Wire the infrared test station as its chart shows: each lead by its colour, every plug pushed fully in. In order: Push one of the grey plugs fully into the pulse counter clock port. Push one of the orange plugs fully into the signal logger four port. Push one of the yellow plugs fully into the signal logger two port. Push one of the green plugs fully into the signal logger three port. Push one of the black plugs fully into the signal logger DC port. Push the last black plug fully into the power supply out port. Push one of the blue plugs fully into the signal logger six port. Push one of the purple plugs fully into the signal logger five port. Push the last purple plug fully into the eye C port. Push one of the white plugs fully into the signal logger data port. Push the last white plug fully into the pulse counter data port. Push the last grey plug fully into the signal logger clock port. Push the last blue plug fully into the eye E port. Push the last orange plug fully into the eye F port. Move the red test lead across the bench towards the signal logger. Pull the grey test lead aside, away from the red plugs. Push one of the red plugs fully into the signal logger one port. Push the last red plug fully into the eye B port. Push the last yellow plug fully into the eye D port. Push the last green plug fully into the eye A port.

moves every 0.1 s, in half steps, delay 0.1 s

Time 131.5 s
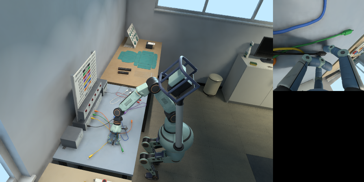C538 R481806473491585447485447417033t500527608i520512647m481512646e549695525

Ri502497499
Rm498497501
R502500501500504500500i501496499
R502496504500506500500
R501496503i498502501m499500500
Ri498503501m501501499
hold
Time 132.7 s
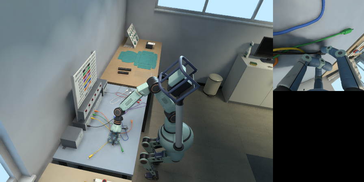C538 R481805474489585448483447417022t500527608i513507646m487507646e550695525

Ri486493493m513493493
Ri486495492m514494492
Rm514497493
Ri487498493
Rt500500498i488498494
Rt500500497
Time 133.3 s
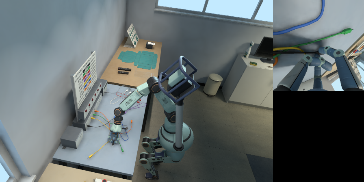C538 R481805474489584448483446417018t500527607i511503644m488503644e550695525

R500500500
hold
R501496498
R498472492
R499444483503502499500
R498426477509510497500
R499424476515516495500
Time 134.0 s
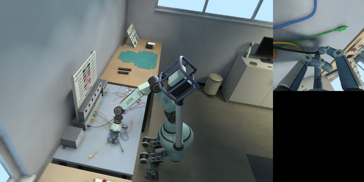C538 R481799472489585448482447417018t500527605i511502644m488503644e553692525

R498452484511512498500
hold
hold
R500500500
R501494498501502498500
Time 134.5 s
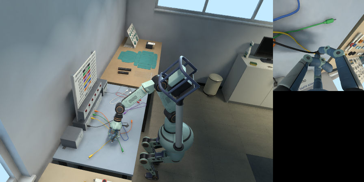C538 R481789469487589456474454415018t500527605i511502644m488503644e559689525

R501466487510512495500
R502434475518522490500
R500410467524532489500
R497400465526542488500
R490394463524548489500
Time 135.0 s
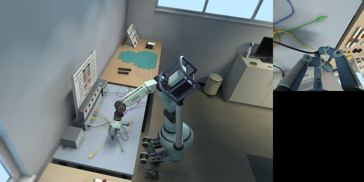C538 R481776465487594468459466416018t500527605i511502644m488503644e562688523

R481402466519552489500
R456440479513554491500
R430484491508556495500
R420530503502556501500
R422560514499554509500
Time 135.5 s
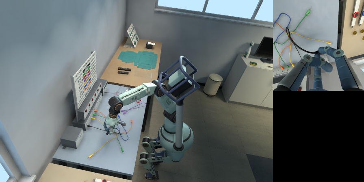C538 R472757459485598491420483442018t500527605i511502644m488503644e554694512

R425574521496554517500
R426578519495552523500
R428582520495548530500
R428584520496546536500
R428584520497540538500
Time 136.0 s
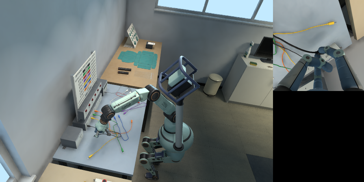C538 R451775464467594499406467487018t500527605i511502644m488503644e545702508

R429584518498534537500
R434576517498524529500
R444566514497514519500
R459548509498506511500
R475532505
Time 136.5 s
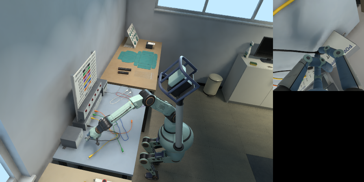C538 R432795469444582510419443513018t500527605i511502644m488503644e536712504

R486518503501500503500
R493508503
hold
hold
R500502500
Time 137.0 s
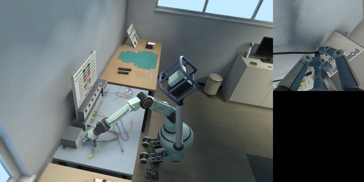C538 R428799470442581510420441514018t500527605i511502644m488503644e533716503

hold
hold
hold
R498498506500502500500
R496496509499504502500
R495496511501504503500t500500501
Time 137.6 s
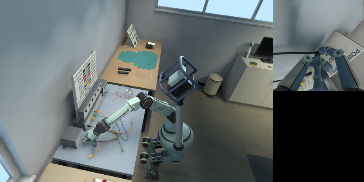C538 R427799470442581511420441514018t500527605i511502644m488503644e533716503

R495496511501504503500
R493498507t500500502
R493498503t500500502
R493500500
R492500502
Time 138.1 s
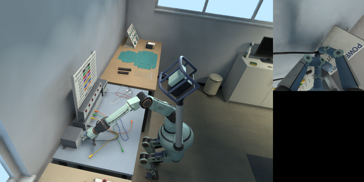C538 R426798472441580512422440516018t500527607i511502644m488503644e533716504

R491500503493500500500
R489500502483500504500
R490500505468500506500
R491500506463500505500
R491498503500498500500
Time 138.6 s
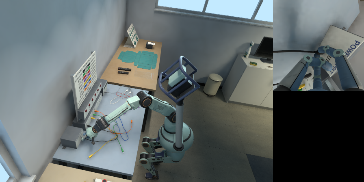C538 R424799472440580502423441524017t500527607i511500643m489500643e533714507

R491502496544498495500
R490504489563500491500
R491500492560500491500
R493500500513500499500
R495500508462502507500
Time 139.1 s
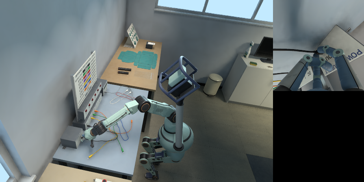C538 R423798472444579526420441505017t500527608i511498643m489498643e529724498

R496498514441502510500
R494502510447500509500
R493502503489500502500
R492500497528500497500
R496500495529500495500
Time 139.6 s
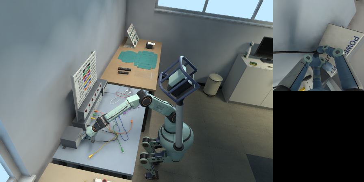C538 R423798473439580502423441524018t500527607i512497642m489498642e532715507

R501500498
R502500501
hold
hold
hold
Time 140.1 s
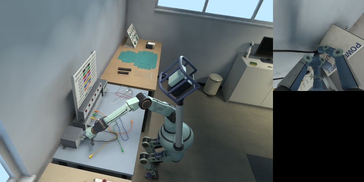C538 R423798473441580512422440516017t500527608i511499643m489500643e531718504

hold
Rt500500497i507504499m493504499
Rt500500498
Ri507504499m493504499
Ri508506500m492506500
Rt500500501i503506503m497505503
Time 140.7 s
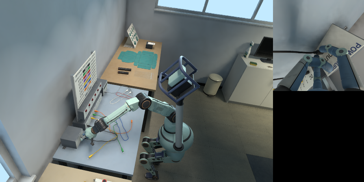C538 R423798473441580512422440516025t500527605i517502642m483503642e531718504

Rt500500502i500505504m500505504
Ri496503503m504502503
Ri497502502m503501502
Ri497501501m502501501
Rm501501501
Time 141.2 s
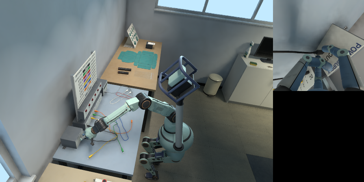C538 R423798473441580512422440516029t500527607i518509645m482509646e531718504

hold
hold
R521490497499496490500
R538482493497492482500
R528486497
R510496499499498494500
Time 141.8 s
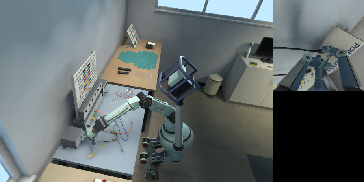C538 R427796472446584510418445514028t500527607i516509646m483510646e533715504

hold
hold
Ri492496500m508495500
hold
Ri492496500m508496500
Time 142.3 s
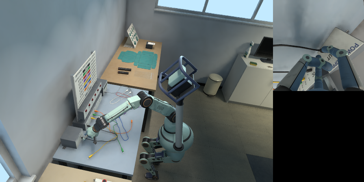C538 R429796472448585509416447514026t500527607i516509646m484509647e533715505

Ri495497500m505497500
hold
Rm502499500
hold
Rt500500499
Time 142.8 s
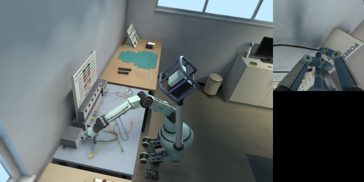C538 R429796472448585509416447514014t500527608i507505647m492504647e533715505

Rt500500498
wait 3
R497506501
R494510501t500500501
R492508502t500500502
R492502502
R488500504i499501500
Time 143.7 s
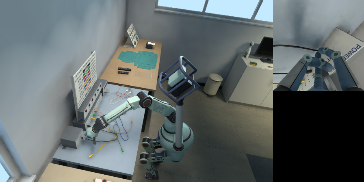C538 R428797472448585509416447514013t500527606i507503647m493503647e532716505

R483498504t500500498i498503500m502504500
R481498504i498507501m502508500
R481498504i497513502m503514501
R481500504i499516503m501516503
Ri501517504m498517505
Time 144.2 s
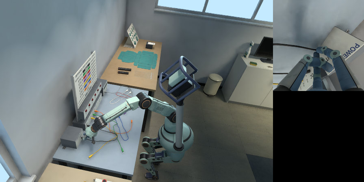C538 R426796472449585509416448514012t500527605i508498645m493498644e531718504

Ri500507502m501506503
R484504502t500500501i499511502m501510503
Rt500500502i499516503m502515504
Ri501517504m499517505
R490506501i503518505m497518506
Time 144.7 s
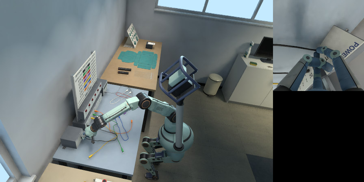C538 R425796473449585509416448514012t500527606i508498645m493498645e531718504

R506504499t500500498i505519505m495520506
R518500497
R507474507i499501499m499501499
R491448518i496495497m499495497
R490460515i496491496m501491496
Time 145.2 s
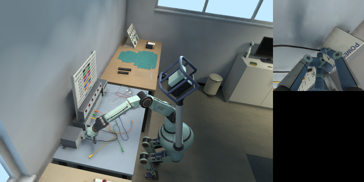C538 R428794473448585509416447514022t500527605i510511649m491511649e533715505

Rt500500501i498496499m501496499
Ri500499500m501500500
Rt500500502
Rt500500502i507505500m493505500
hold
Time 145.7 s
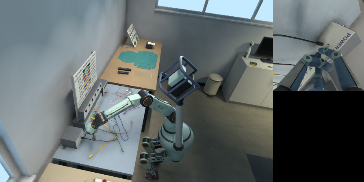C538 R427789475448585509416447514013t500527606i507504646m492504646e534713506

Rt500500498i507505499m493505499
Rt500499497i509505500m492505500
hold
Ri505503501m495503501
hold
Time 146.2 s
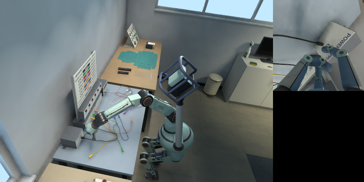C538 R427789475448585509416447514027t500527605i516509646m484509646e534713506

Rt500500501
hold
Rt500501502
Rt500501502
hold
Rt500500501
R503498499
R520492506498504499500
R544486516497510498500
R562480537496520495500
